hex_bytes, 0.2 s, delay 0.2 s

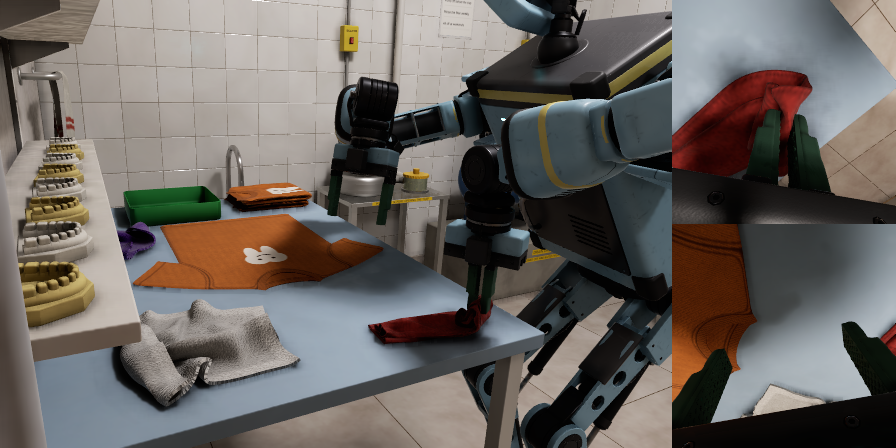R 45 242 890, -13 97 -21, 86 0 -51, 90. L 229 330 711, 0 100 -1, 84 0 -55, 8. Base. Camera 1129, 1 28 96, 100 -3 0

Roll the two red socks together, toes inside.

8008008008008008002E97EB7CF7E372082A72EF2C800800800
